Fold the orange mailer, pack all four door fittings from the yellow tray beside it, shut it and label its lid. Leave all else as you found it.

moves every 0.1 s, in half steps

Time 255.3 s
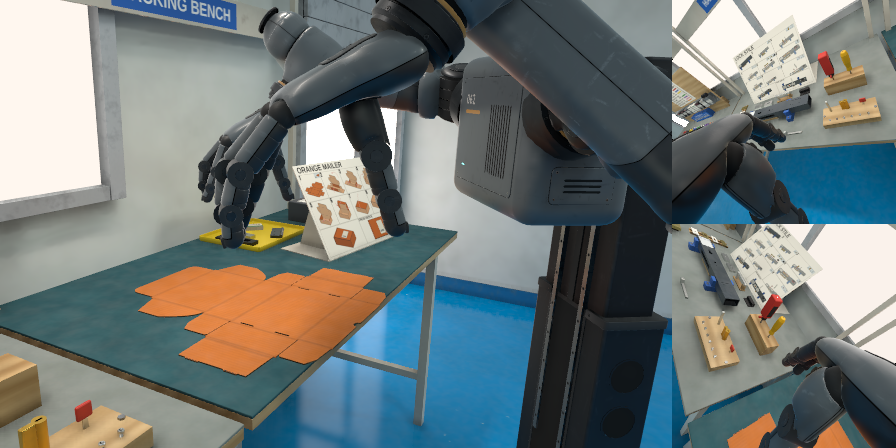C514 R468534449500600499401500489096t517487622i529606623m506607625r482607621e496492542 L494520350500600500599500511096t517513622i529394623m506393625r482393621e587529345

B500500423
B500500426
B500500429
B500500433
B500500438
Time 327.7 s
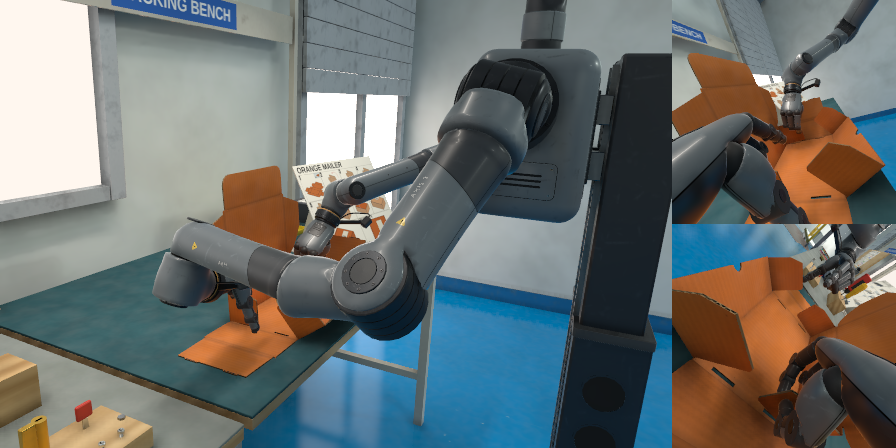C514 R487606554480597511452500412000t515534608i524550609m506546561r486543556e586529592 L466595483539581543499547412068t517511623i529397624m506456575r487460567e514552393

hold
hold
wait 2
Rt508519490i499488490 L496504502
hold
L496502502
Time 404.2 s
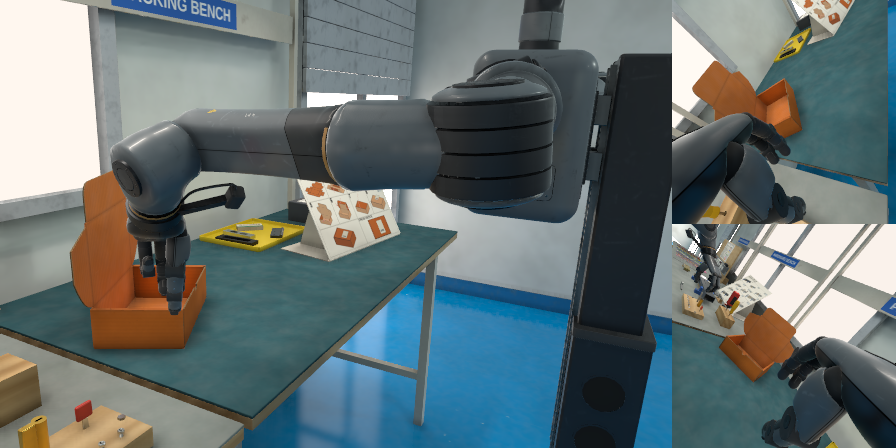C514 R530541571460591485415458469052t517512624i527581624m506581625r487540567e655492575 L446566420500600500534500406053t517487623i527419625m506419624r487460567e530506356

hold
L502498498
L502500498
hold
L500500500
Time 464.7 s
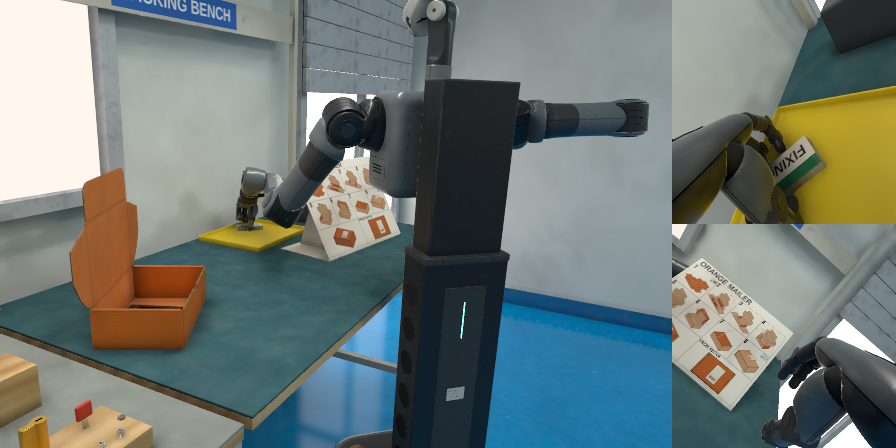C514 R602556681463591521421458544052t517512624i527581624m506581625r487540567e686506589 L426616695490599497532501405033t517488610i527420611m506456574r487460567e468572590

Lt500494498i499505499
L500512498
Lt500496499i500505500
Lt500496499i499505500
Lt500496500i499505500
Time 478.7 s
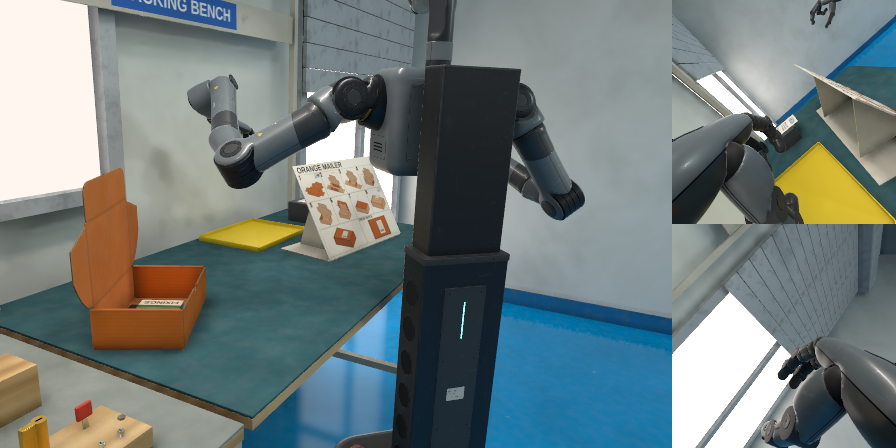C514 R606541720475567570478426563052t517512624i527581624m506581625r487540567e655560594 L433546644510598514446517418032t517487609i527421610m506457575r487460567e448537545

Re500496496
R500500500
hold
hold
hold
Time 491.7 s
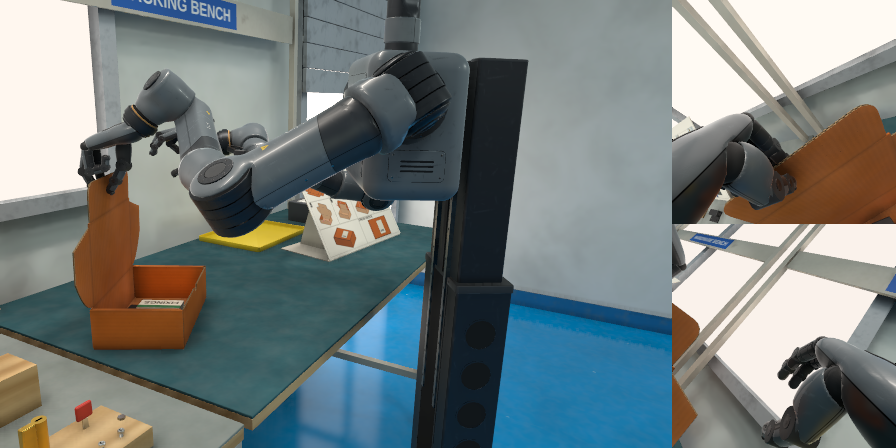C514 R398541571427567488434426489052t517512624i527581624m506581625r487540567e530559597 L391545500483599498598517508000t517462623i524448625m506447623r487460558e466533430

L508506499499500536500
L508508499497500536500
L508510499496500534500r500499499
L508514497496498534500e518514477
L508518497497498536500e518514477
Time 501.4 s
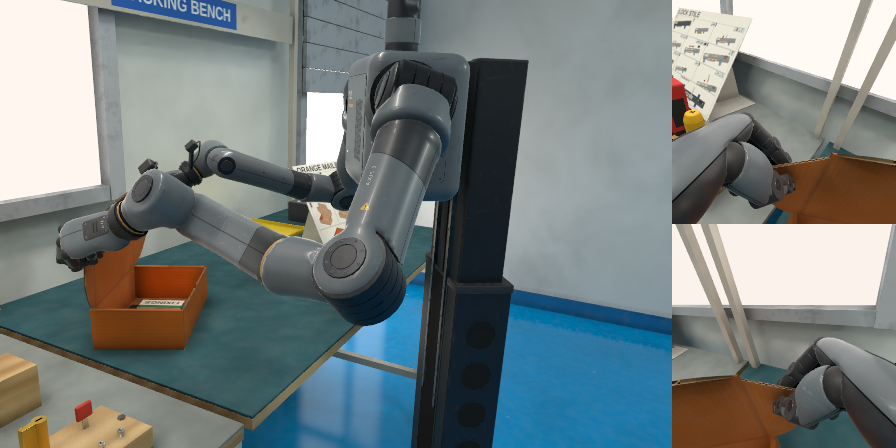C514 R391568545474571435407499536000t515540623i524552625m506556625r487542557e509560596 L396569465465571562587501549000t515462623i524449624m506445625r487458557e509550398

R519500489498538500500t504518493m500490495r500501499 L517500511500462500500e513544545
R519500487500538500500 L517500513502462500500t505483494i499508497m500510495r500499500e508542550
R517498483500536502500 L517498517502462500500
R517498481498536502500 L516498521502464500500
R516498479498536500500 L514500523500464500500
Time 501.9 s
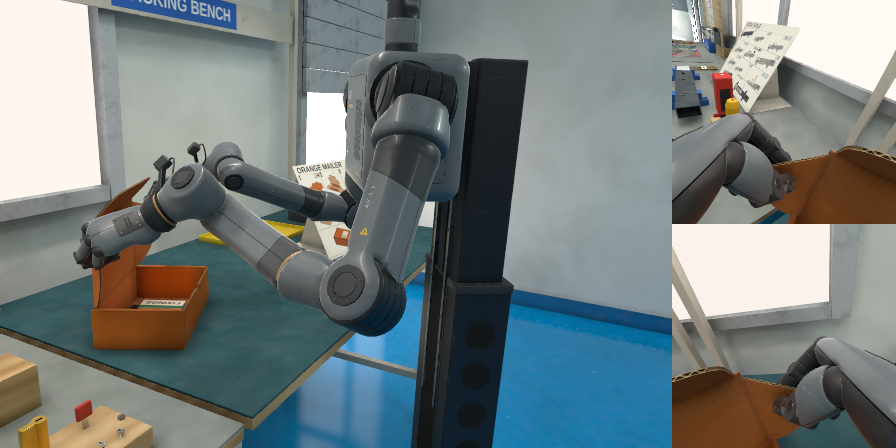C514 R395569544454570446423499564000t515540623i524553626m506556624r486543556e517569579 L400569467447571548568501574000t516461623i524448625m506445625r486457557e511560410

R516500477498536500500 L514500525500464500500
R516500471500536500500t505517494i499487495e501508458 L514500529502464500500
R519502464500536500500e489500489 L515502537502464502500
R527508456498528506500t504517493m500493496e500500500 L522508551500472506500t504485494i499511495
R539518451497518512500e526502494 L532518556499482510500
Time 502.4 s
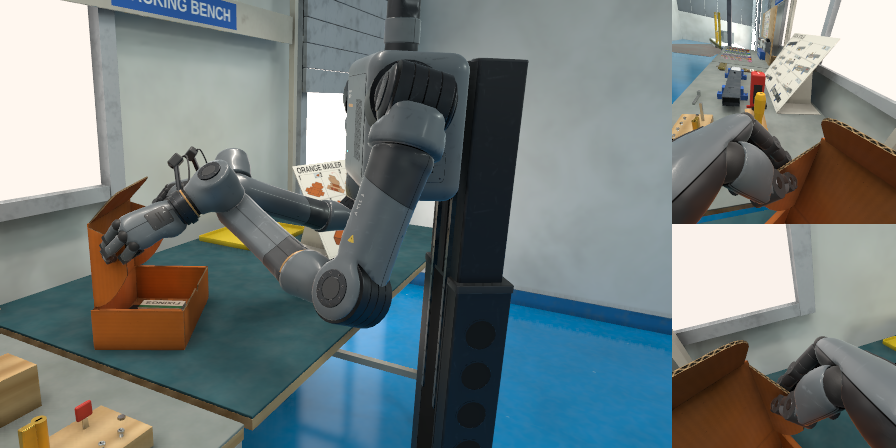C514 R401569537436568465450497586000t519539624i524556626m506552623r486543556e518571570 L405570475432568527539502592000t519462623i524445626m506449623r486457557e509566427

R552532466497508518500t502518493m500496499 L545534539499490518500t502484494m500505497
R555542480498500522500e587492510 L552542522500498524500e545506481
R537534485497494514500t499516493e565492505 L535534515499504514500e530502478
L509520513t499485494
R495510488 L495510512502506498500
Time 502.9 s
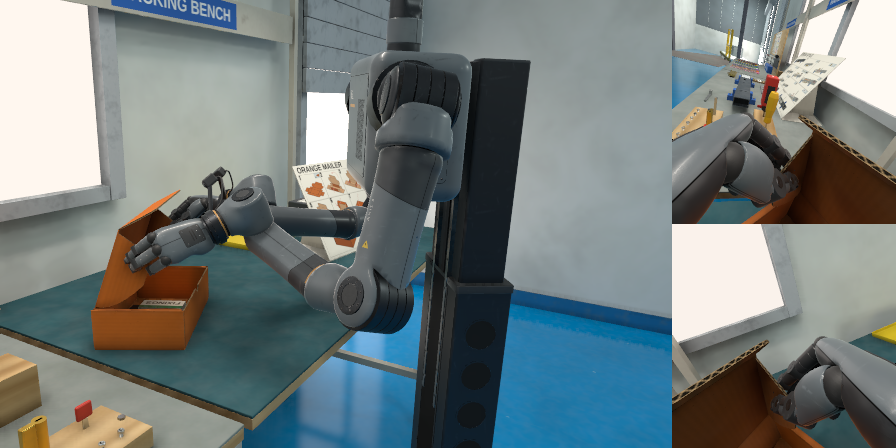C514 R410574535426558467454491588000t519540623i525560627m506554624r486543556e533570571 L413574478422558523534509594000t519461623i524443626m506448623r486457557e516568426

hold
hold
R509526491499496508500 L509526511501504508500m500504498
R523544492497496518500t499515494 L523544512499504518500
R527554492497494520500 L529554512499506518500
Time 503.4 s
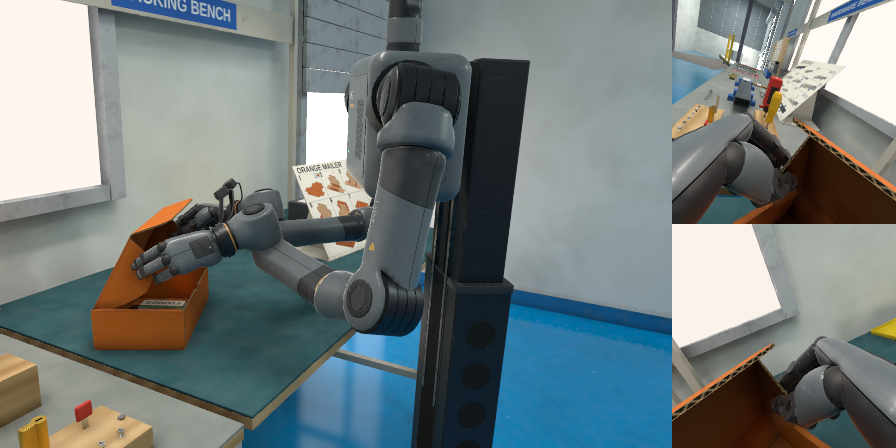C514 R414578535420550467455487588000t518540623i525560627m506554624r486543556e538568573 L417579478416550522532513594000t519461623i524442626m506448623r486457557e519568424

R523556490497494518500 L523556510499506516500
R517560491499492514500 L517558511497508514500
R511558491501490510500 L511556511497508510500
R503538490500492504500 L503538510500508504500t499486495i499517494m500504499
L497518508500506500500e493496492
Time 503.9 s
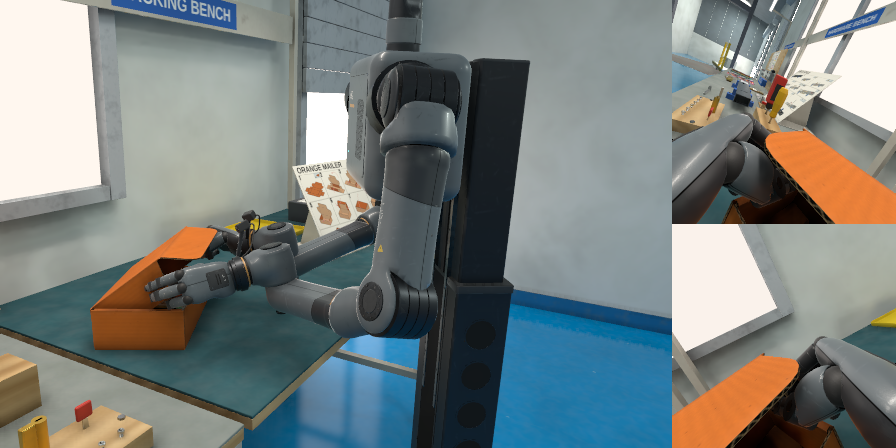C514 R418589535415540465456482588000t518540623i525560627m506553624r486543556e542566578 L422589479411539524533518593000t519462623i524442626m506449624r486457557e524568422

L495508508
hold
Rt500512496i499484495m500497498 Lt499488496i499513496m500502499
Rt500504499i500495499m500499500 Lt500496499i500505499m500501500
Rt500499500i500501500m500501500 Lt500501500i500499500m500499500
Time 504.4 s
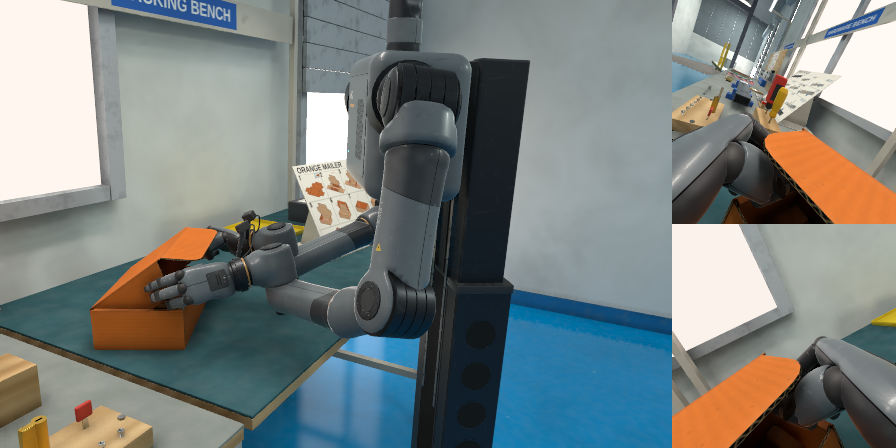C514 R418589535415540465455482587002t518539623i525562628m506554625r486543556e542566578 L422589479411540524533518593002t519462623i525440627m506448624r486457557e523568421

R495506492t500499500i500501500m500502500 Lt500501500m500499500
Rt500498500i500504501m500502500 Lt500502500i500500499m500498500
Rt500498499m500503500 Lt500503500i500500499m500497500
Rt499494500i500500498m500506500r500499502 Lt499506500i501494500m500492500r500501501
Rt499489500i501509497m500511500r500499505 Lt499511500i501491498m500487500r500501505
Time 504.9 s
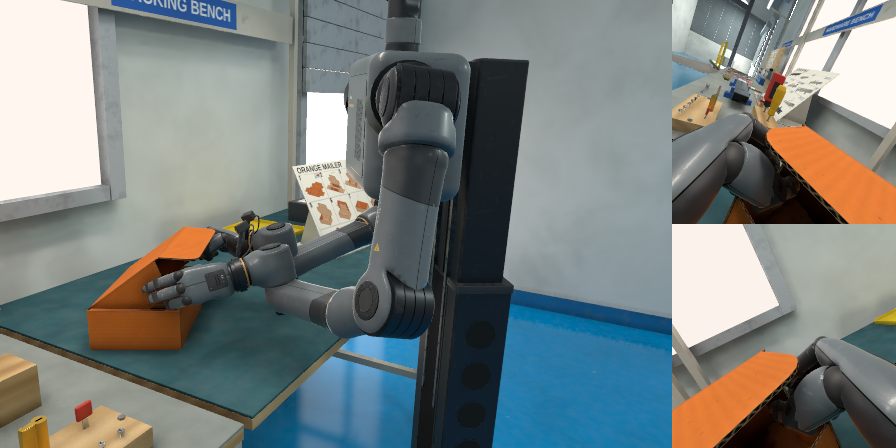C514 R418589534416541463454482587013t517534623i525566628m506559624r486543557e542566578 L421590480412540525534518592014t518468623i525433627m506442624r487458557e522568421

R498502498500498500500t499490500i501509495m500510500r500499505 Lt499515500i501485498m500483501r500503506
R500502498i501508495r500499505 Lt499516500i502485496m500483501r500502507
Rt500498500i500501497m500503500r500499505 Lt499510500m500488500r500501505
Ri500496501r500499504 Lt499504500i500499500m500494500
Ri499494502r500499503 Li500504502m500499500
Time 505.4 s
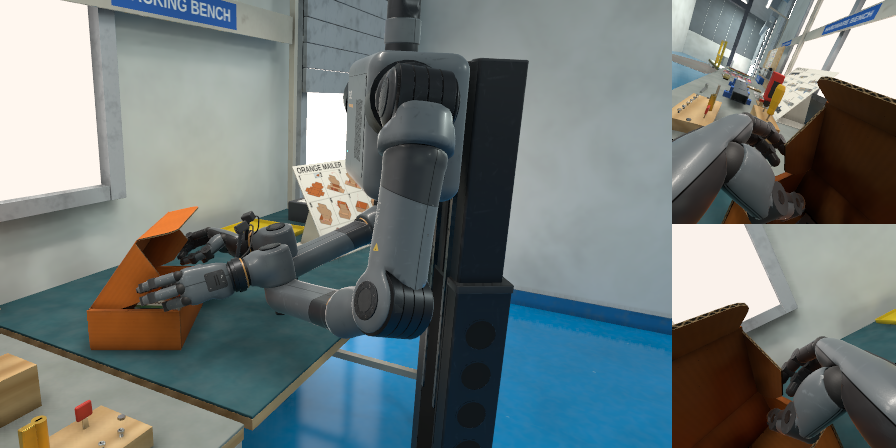C514 R418589534416541463453482586029t517526623i526574623m506568624r487541565e542566579 L421590480412541525535518592048t517484624i527418623m506422625r487460566e522567421

Ri499494502 Lr500500501
Ri499495501
Ri500495500
hold
hold
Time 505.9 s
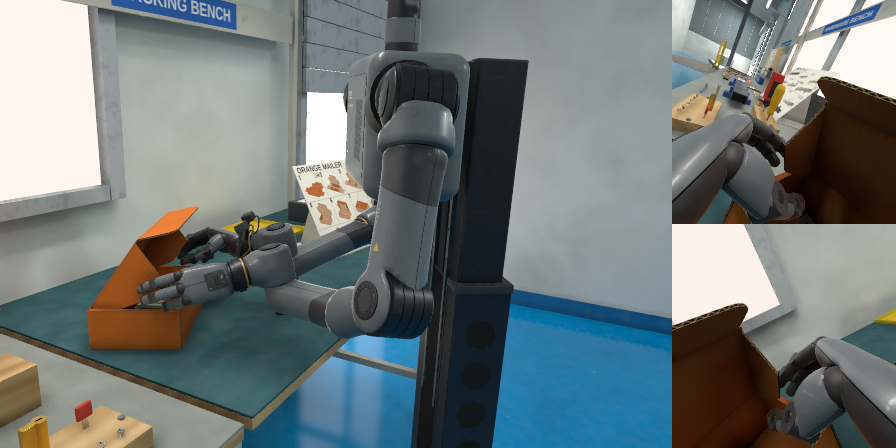C514 R418589534416541463453482586026t517526623i525568625m506568624r487540566e542565579 L421590480412541525535518592045t517484624i526422625m506423625r487460567e522567421

Ri500497499
hold
R504500500 L506500498
R525496508498502502500 L527496492500500502500
R546490521498500504500 L547490485500500504500
R543484535502490498500 L544486471498508498500
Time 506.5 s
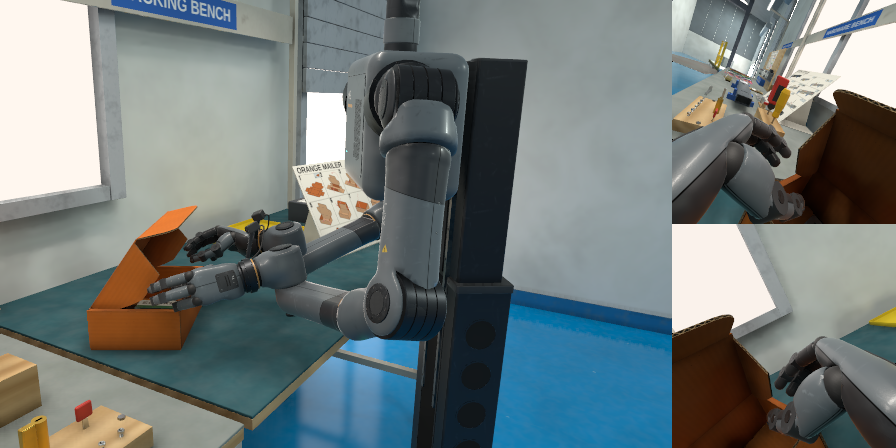C514 R424588537416540462452482586025t517526623i525566624m506568624r487540566e546563581 L428589477412540526536518592045t517484624i526422625m506423625r487460567e527567418

R523484546507482491500i500501500 L529484458495518490500
R506486550509476485500i500502500e511456571 L511484453495526484500e518450414
R494488549511472481500 L500486452493530482500e508440411
R491488547511470481500 L497486452491530481500e506434417
R493486547511470483500 L499484454491528481500e503428426
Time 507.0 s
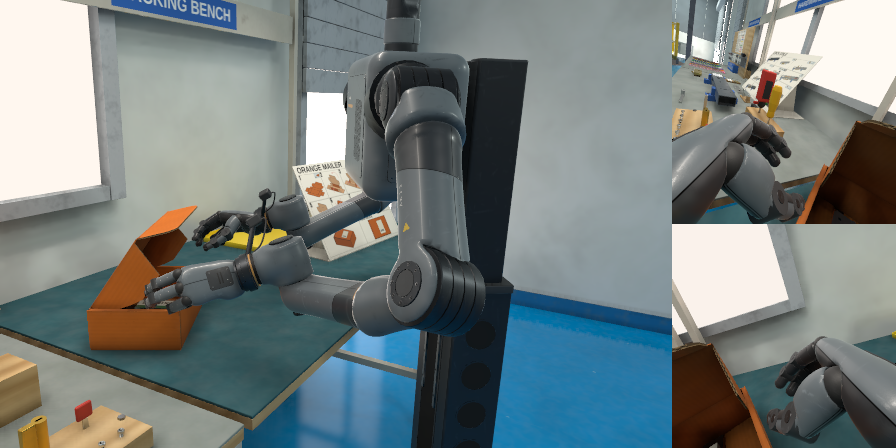C514 R425585550435555447430484569026t517526623i525568624m506568624r487540566e548550601 L430585465429555543560516578045t517484624i526422625m506423625r487460567e532553397

R491486539513470487500 L497480462491528481500
R486490531515470491500 L490474473487526481500
R482494521518470497500 L483468485481524483500
R479496514520472501500 L480464495477522484500
R478498508520472503500 L478462504475520484500
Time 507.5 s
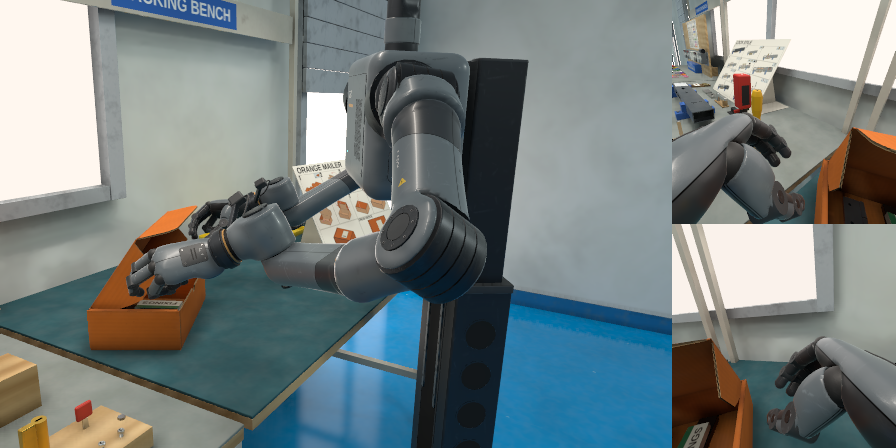C514 R421583556454567442413478544026t517526623i525568624m506568624r487540566e538535618 L427577460450573546579516560045t517484624i526422625m506423625r487460567e526536383

R478498506520470503500 L478460506475520484500
R478496506518470505500 L478460506475520484500e443454486
R478496504518472505500 L478460506473520484500e439452490
R478498502520472505500 L478462506473520484500
R478498504520470505500 L478462506475520482500
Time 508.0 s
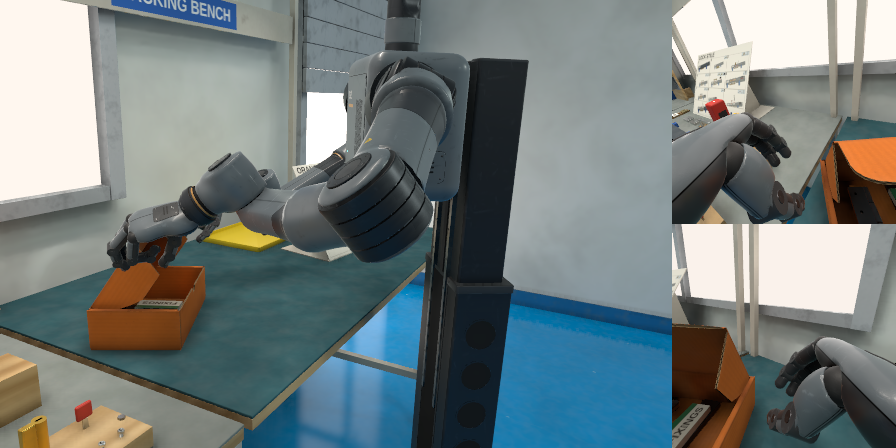C514 R416583557467576444406469513026t517526623i525568624m506568624r487540566e528528623 L422567461471590534591515540045t517484624i526422625m506423625r487460567e511524380

R478498504520470505500 L476460506475518482500
R478496504518470505500 L477460508475520484500
R478498502518470505500 L478462508475520484500
R478498502520470505500 L478462508473520484500
R478496502520472505500 L479462512473520484500
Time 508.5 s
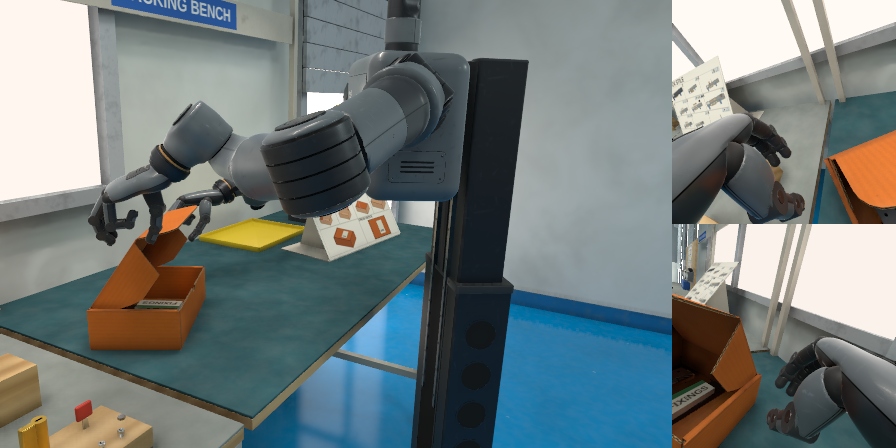C514 R410582557479585452408466479026t517526623i525568624m506568624r487540566e517524625 L416557462490599514598507519045t517484624i526422625m506423625r487460567e496515383

R478496502520472505500 L480464522475520484500
R480498503520470505500e464496499 L484468549479516487500
R480498503518470505500 L488474577485512491500e418494560
R478496504518472503500 L493484593492506495500e421500570
R478496504520470505500 L499492600e429510575
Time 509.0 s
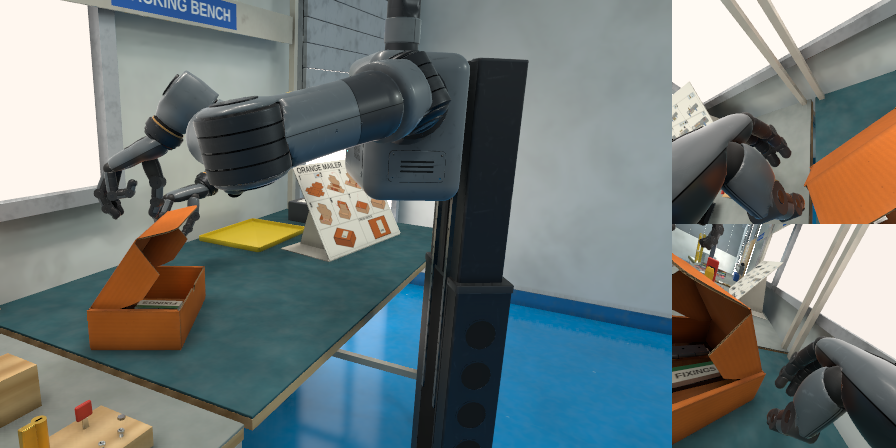C514 R404582558487593464420469449026t517526623i525568624m506568624r487540566e506522625 L413550480500600500600500508045t517484624i526422625m506423625r487460567e476512396

R480498501520470505500 L503498602e438514581
R480496499518472505500 L503496600e444508584
R480496499518472505500 L503496600e450502586
R480498501520470505500 L503498602
R480498501520470505500 L501498602
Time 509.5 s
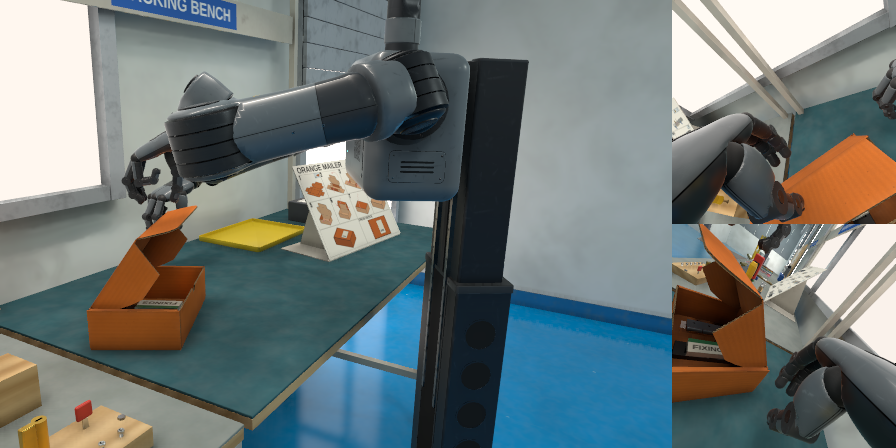C514 R399582559491597479440478423026t517526623i525568624m506568624r487540566e495522622 L413550508500600500600500508045t517484624i526422625m506423625r487460567e461514420

R480496501518472505500 L501498594
R488496501512484503500 L502498558
hold
hold
R502498496500500500500
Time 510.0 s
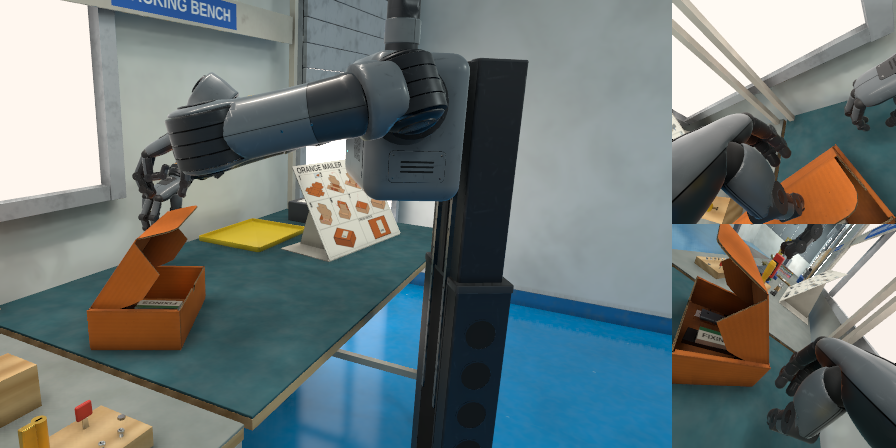C514 R397581559491599486448483416026t517526623i525568624m506568624r487540566e490521620 L414549519500600500600500508045t517484624i526422625m506423625r487460567e457514432

hold
hold
L498502504
R500500500
R500500500
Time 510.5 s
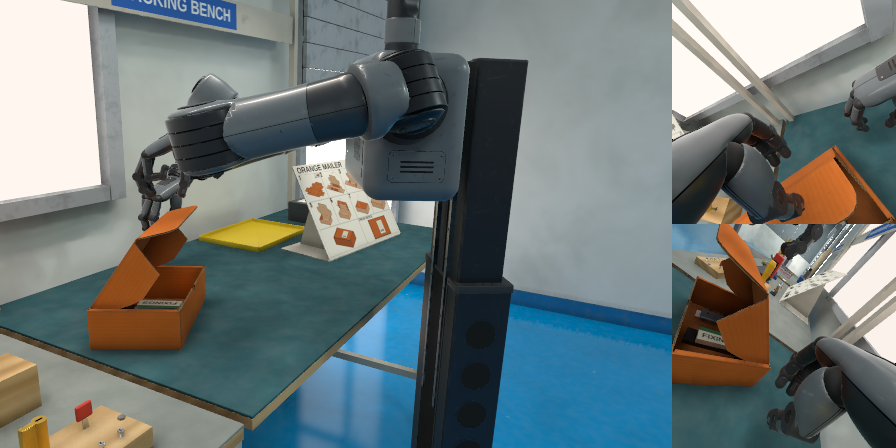C514 R397581559491599485448483416026t517526623i525568624m506568624r487540566e490521620 L413550519500600500600500508045t517484624i526422625m506423625r487460567e457514432

hold
hold
hold
R468516480500490500500t500504500i500496500m500495500 L492508507501502484500
R439532458500480500500 L487518511502502468500
R430538443500476500500t500504500i500496500m500495500 L481522511503500462500
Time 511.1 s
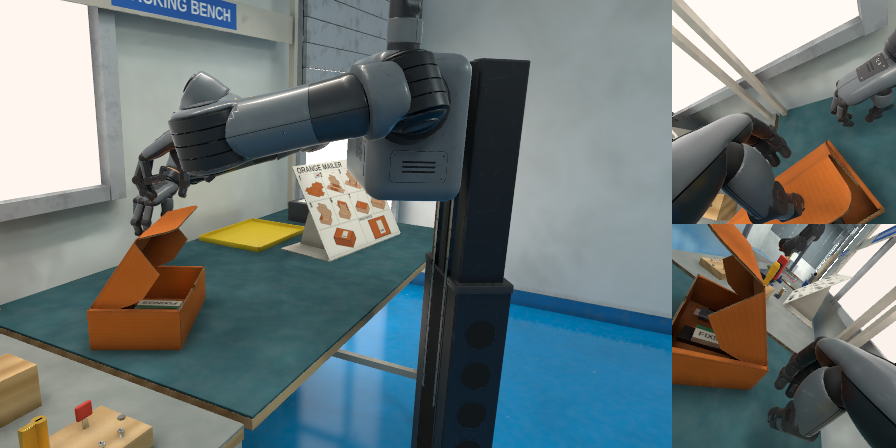C514 R391585555492598484455483413020t517529623i525565624m506565624r487540566e482527614 L413551520512599501599488507045t517484624i526422625m506423625r487460567e457514435

R437538436500478500500t500503500i500496500m500495500 L479524512503500462500e494494531
R458536425500482500500t500503500i500496500m500495500 L483524513501502464500
R480534419500486502500t500503500i500496500m500495500 L489522513502502468500
R492532422500490502500t500504500i500496500m500495500 L501522508503500480500
R497530432502494502500i500496500m500495500 L508522503501500492500
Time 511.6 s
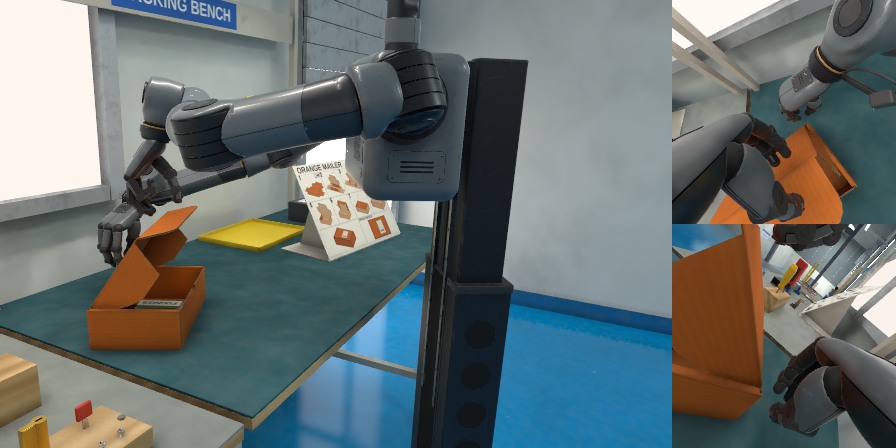C514 R380595535496598483470482406008t517533623i525559624m506557625r487540566e466534596 L410558524542591502591458506045t517484624i526422625m506423625r487460567e456514443

R504528450t500504500i500496500m500495500 L510524499
R511524465t500504500i500496500m500496500 L510522499
R516524471t500504500i500495500m500497500 L508514501
R514522475498498500500t500504500 L504504502
R509514485t500504500
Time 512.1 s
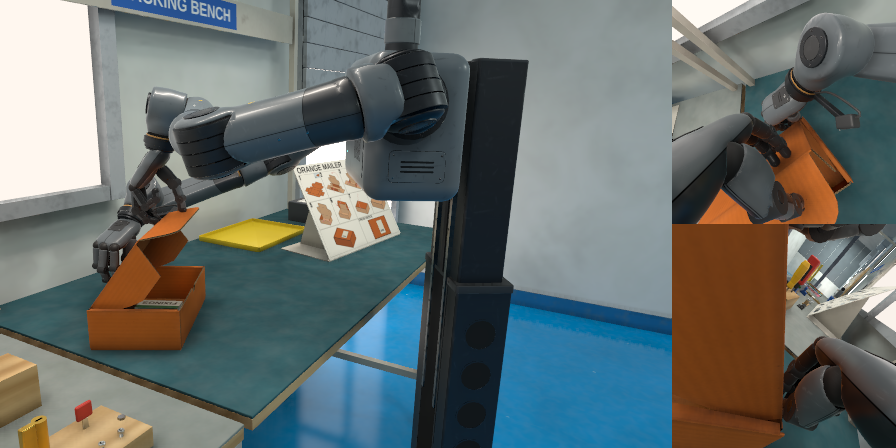C514 R383602524495598483471483406000t516539623i524553625m506551625r487540566e465538591 L412562524542591502590458506045t517484624i526422625m506423625r487460567e456517443

R504506494500500500500t501501499m500499499
Rt501506498i500496499m500497498r500500499
Rt502510496i499493497m500495497r500500497
R502498500t501509497i500494498m500496498
Rt501502499i500498499m500499500r500500497
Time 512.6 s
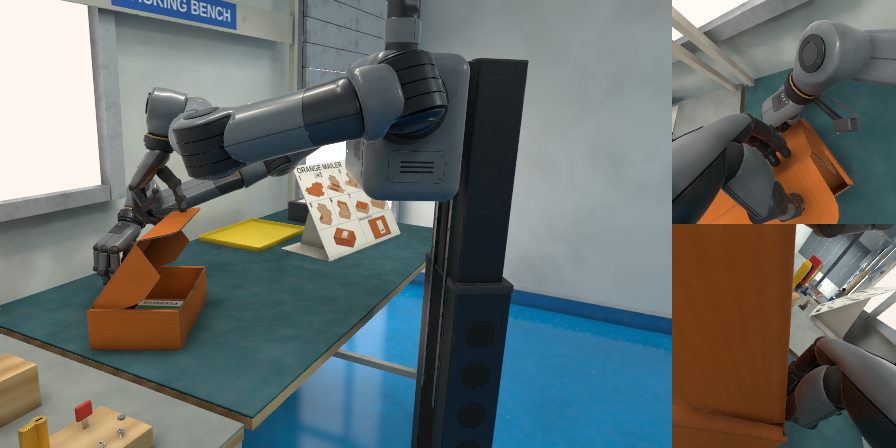C514 R383603524495598483471483406000t516541623i524551624m506550623r487540564e465538591 L412562524542590503590457506045t517484624i526422625m506423625r487460567e456517443

Rt501502500r500500497
L502498498
Rr500501498
Rr500501499
hold
hold
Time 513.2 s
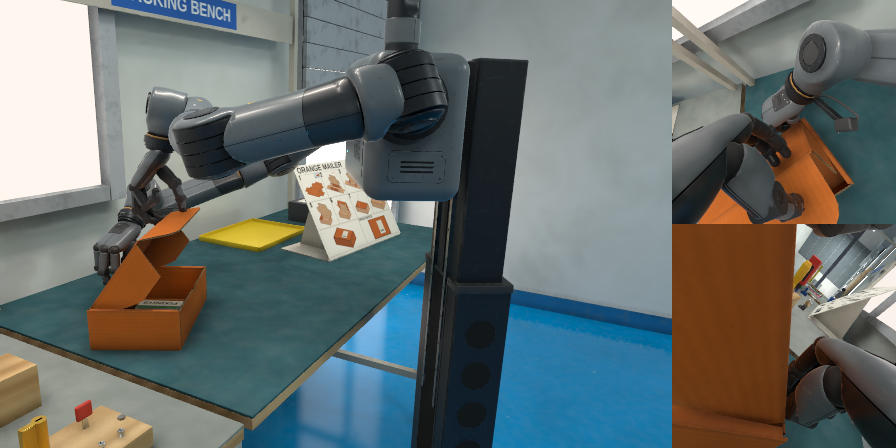C514 R383603524495598483471483406000t516540623i524552624m506550624r487541560e465538591 L412562523542590503590457506045t517484624i526422625m506423625r487460567e456517443

Rr500500501 L510508499499500514500
L518514501498500530500
L524518500499500536500
L524518500499500536500
R500500500 L522522500497500536500
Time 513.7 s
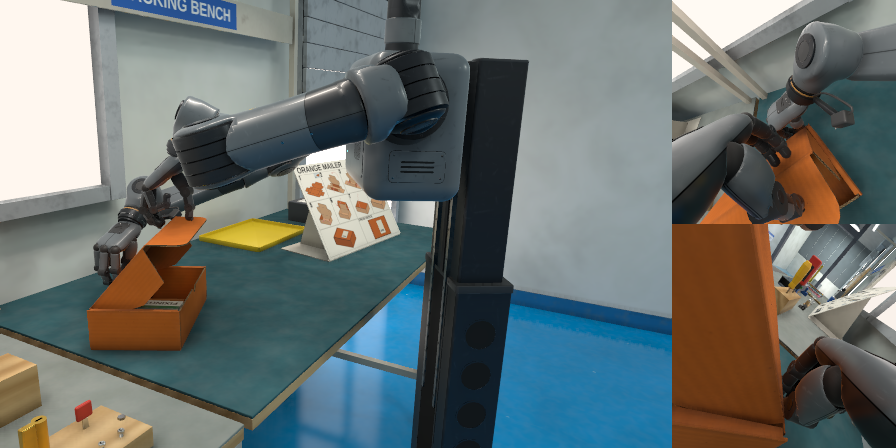C514 R383603524495598483471483406000t516540623i524552624m506550624r487541561e465538591 L415566524519598501598481506046t517485624i526422625m506423625r487460567e458520437

L520524501497500536500
L520524501499500536500
L520526501499500536500t501498500e504508496
L516528501499498536500t501497500
L512530501499498536500
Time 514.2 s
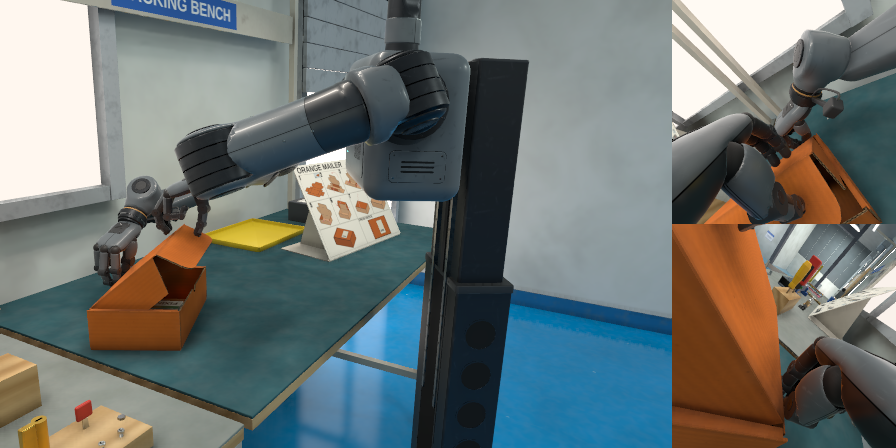C514 R383603523495598483471483406000t516540623i524552624m506550624r487541561e465538591 L420572524485599499599515507047t517486624i526422625m506423625r487460567e459523435

L510532501497500536500t501496500
L506532500497500536500
L496538498498500534500t501495500
L484540497498500528500e503512516
L476530498499500516500t502494500e501504512
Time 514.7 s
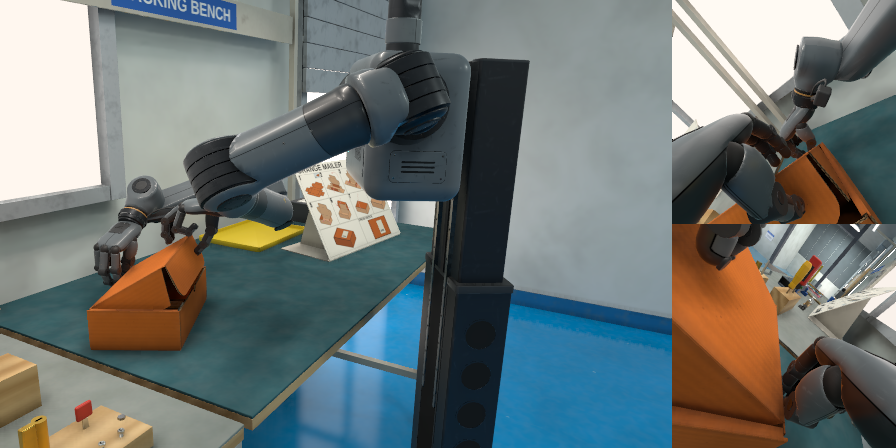C514 R384603524495598483471483406000t516540623i524552624m506550624r487541561e465538591 L420580524456590497590544505047t516486624i526422625m506423625r487460567e461527439

L474514498e498498504
L482506497
L488502497t502494500
Lt501493499
hold
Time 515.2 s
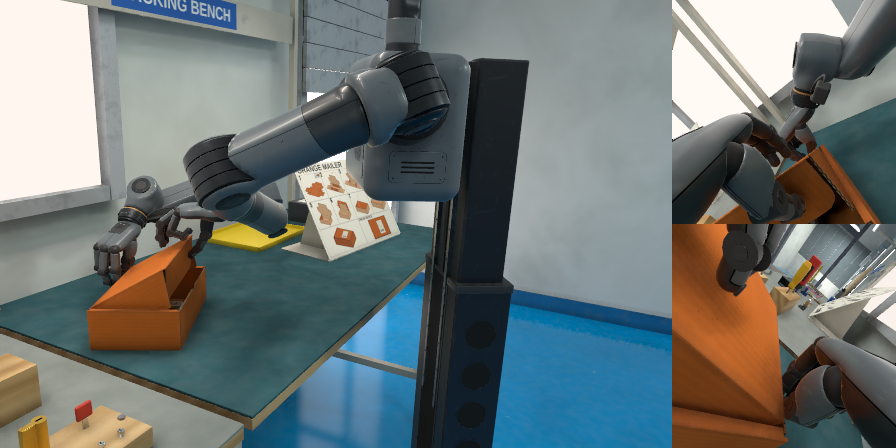C514 R383603524495598483471483406000t516541623i524552624m506550624r487541561e465538591 L417581524454589498589546505047t517485624i526422625m506423625r487460567e460527439

L494504498
L494512498
L494520498
L496522498t501495500
L496520498t501496500
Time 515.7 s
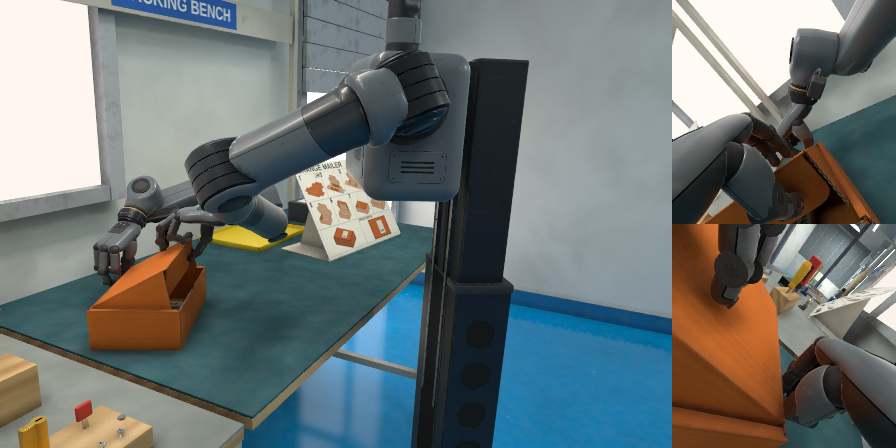C514 R383603524495598483471483406000t516541623i524552624m506550624r487541561e465538591 L417584524454589497589546505044t517483623i526422625m506423625r487460566e461528440

L496518496
L494516496
L494512498t501496501
hold
Lt501496500
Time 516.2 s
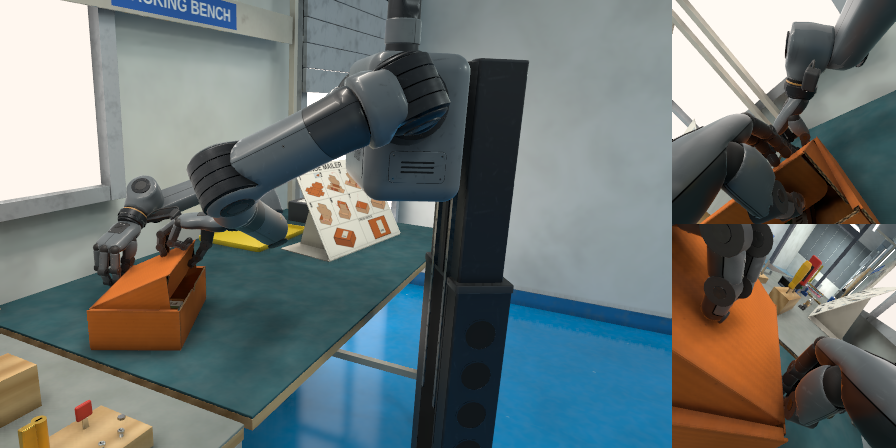C514 R383603523495598483471483406000t516541623i524552624m506550624r487541561e465538591 L417587524454589497589546505045t517483624i526422625m506423625r487460566e462530440

hold
L496502498500498500500
L504500498501498486500r500500501
L514500499502500472500t500496500e497492488
L520500499502500466500t500496500i500501500
L522502500501500464500m500505499
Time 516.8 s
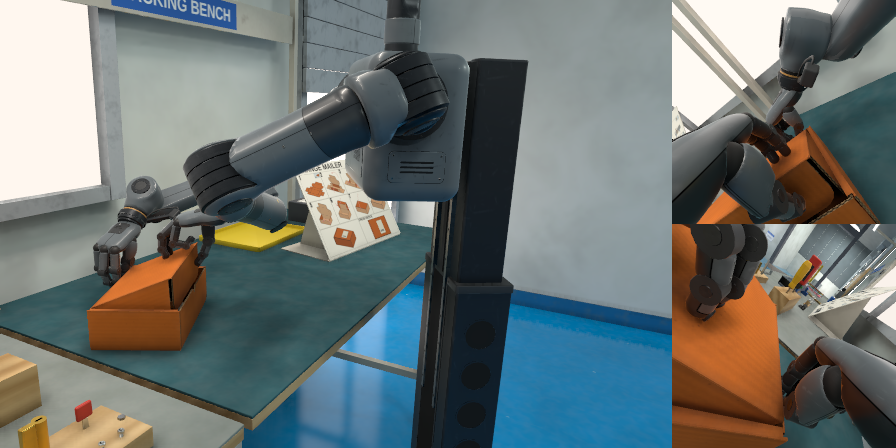C514 R383603524496598483471483406000t516540623i524552624m506550624r487541561e465538591 L421587524473596498596527506050t517485624i527420625m506417625r487460567e461528438

L524514502502500470500t500493499i500502500m500505499r500500499
L522524500501500480500t500492499i500503500m500505499r500500497
L512518501501500490500t500503500i500501500m500504500r500500499
Lm500504500r500500501
L502502500500500498500
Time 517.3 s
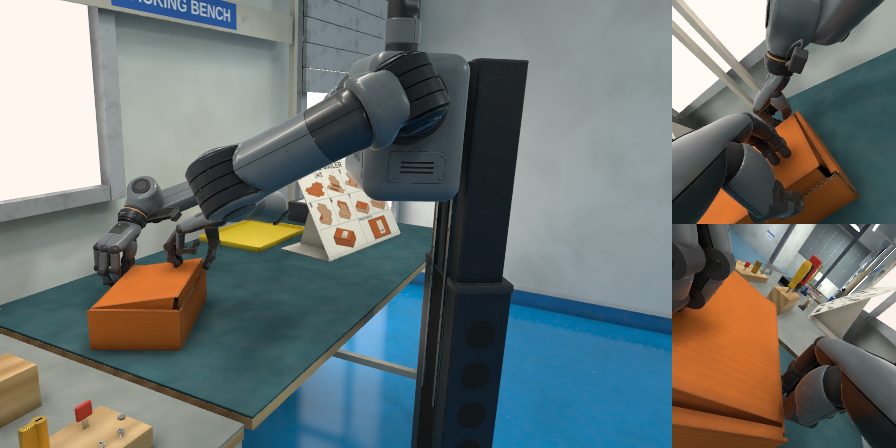C514 R383603524495598483471483406000t516540623i524552624m506550624r487541561e465538591 L425590524486599499599514506045t517482624i526422625m506420625r487460566e462530437

Lm500504500
hold
L500500500
L500502500m500504499
L504510500m500504499
L508518499m500504499
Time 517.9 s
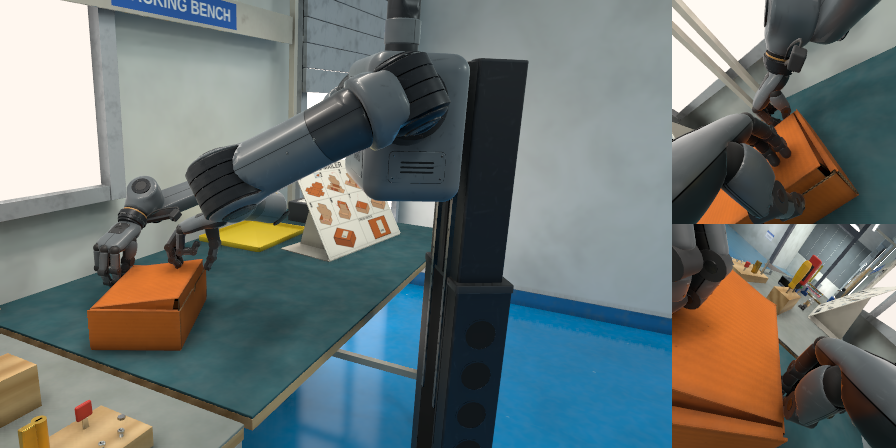C514 R383603524495598483471483406000t516540623i524552624m506550624r487541561e465538591 L425591524486599499599514506045t517483624i526422625m506423624r487460567e463531437

L508520501
L508520501e502504504
L506520500m500502500e502502504
L504516500
L502510500
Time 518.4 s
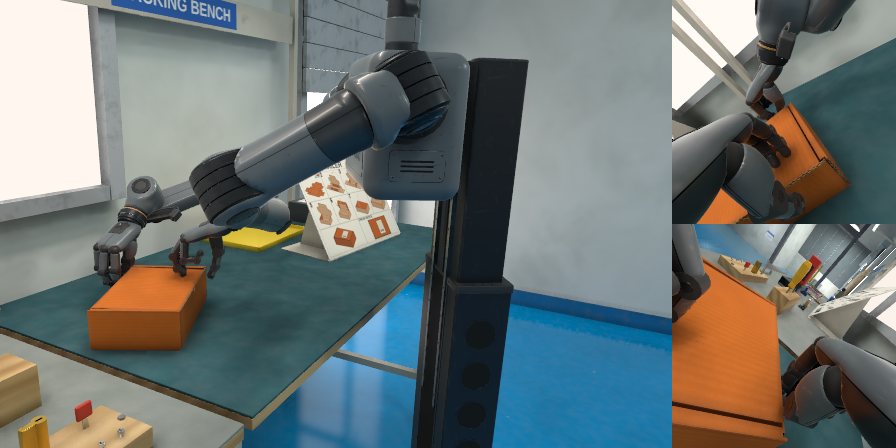C514 R383603524495598483471483406000t516540623i524552624m506550624r487541561e465538590 L427595524486599499599514506044t517483624i526421625m506425624r487460567e463532438

Li500502500m500499501
L500506500
Li500503500m500498501
R498496506t501502499 L500498500t500497500i500504500m500502501
R488472533t501498500i500503501m500504501r500500501 L500462498t500495500i499506500m500504501
R480446562t500489500i501508500m500512500r500499503 L494424496500504500500i499506500m500505500e485468483
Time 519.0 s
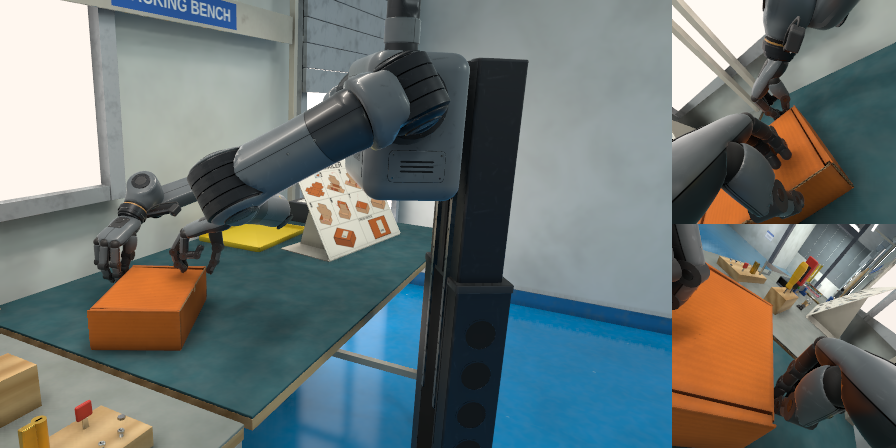C514 R382600527495598483471483406000t517540623i524552625m506551624r487541562e465537592 L427592524486599499599514506039t517481624i526425625m506427625r487460567e463531437

R479434574498502500500t500484500i502517500m500515500r500499505 L485426489498518498500t500495500i499506500m500506500e483454465
R487432575498504502500t500486500m500516500 L474450480498530496500t500496500i499506500m500506500e490454451
R507430570492512505500i501511500 L470472476498534496500t500496500i499506500m500506500e496460446
R527430564486520507500 L468486474498536498500t499495500i499506500m500506500e500462448
R541430561485526509500 L470490476500536498500t499495500i499507500m500506500
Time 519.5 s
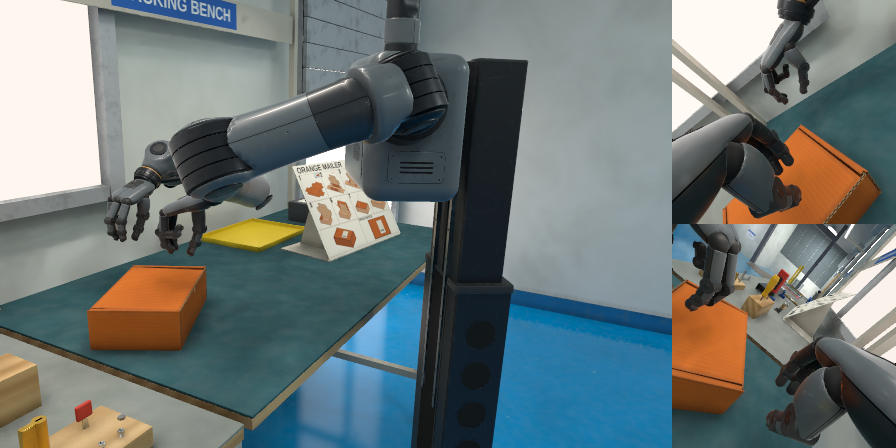C514 R383579548488597477462474411030t517524623i526571625m506571624r487540566e474529607 L419580518488599500597511477021t517474624i525436625m506437625r487460567e461520425

R547428561483528509500 L470492476500536496500t500495500i499507500m500506500
R550430556483528509500 L470494476498536498500t500495500i499507500m500506500
R548430557483528511500 L468494474498536498500t500495500i499507500m500506500
R546430557481528511500e597476541 L468494472498536496500t500494500i499507500m500506500
R546430557481528509500e601480531 L468492474500536496500t500494499i499506499m500505499
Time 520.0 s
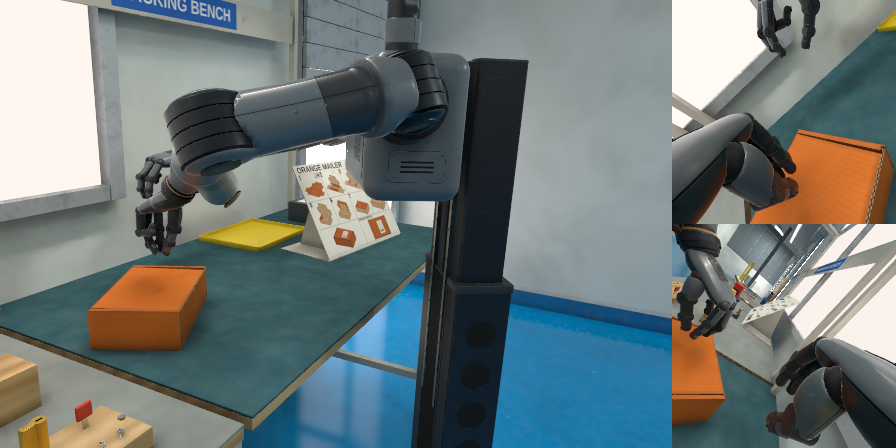C514 R394561562472591469445458428031t517523623i526571625m506571624r487540567e500521624 L412578512492600501585508448005t517467624i524445626m506445625r487460567e462511414

R548432557483528509500e600480523 L468492476500536496500t500494500
R544436553485526509500e593488513 L468494476498536498500t500495500
R527462534488518507500e558498504 L470494474498536498500t500496500m500501500
R507488512e520500501 L470494474498536496500i500501500m500501500
Re502500500 L466496474498536496500t501494498i500504499m500503499r500500498
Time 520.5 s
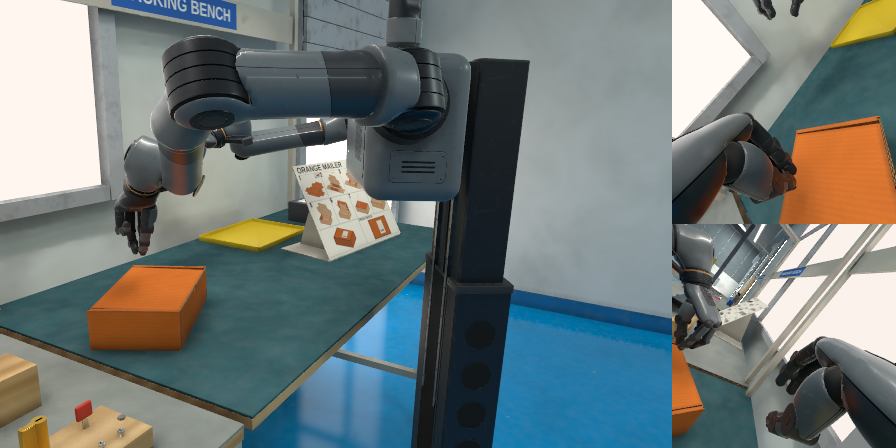C514 R402548573460585465437447444031t517523623i526571625m506571624r487540567e519518627 L403576505495600502559504419000t517460624i524448625m506449624r487460567e462497413

L464494475498534496500t501489496i499506498m500505498r500500497e488436529
R500502502 L466492476498534496500t501490497r500500497e490464527
L472492478498534498500t501497499i500502499m500501500r500500497e493508513
L474492480498536498500t501498499r500500497e498536502
L472492476498538496500e495548508
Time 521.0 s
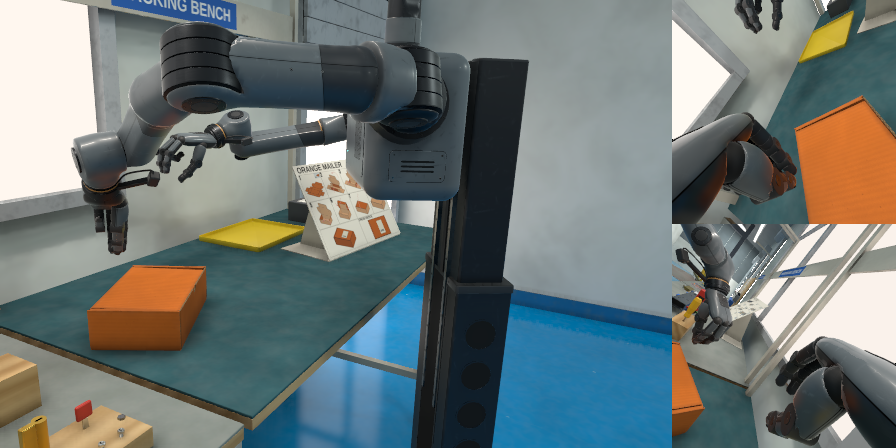C514 R402548573460585465436447444031t517523623i526571625m506571624r487540567e519518627 L394574498498600501530502405000t517460623i524448625m506450624r487460562e459492417

L468492476498538496500r500499498e491544521
L470494478498536496500r500499499
L483496487498522498500
L496500496500508500500
L500500498500502500500
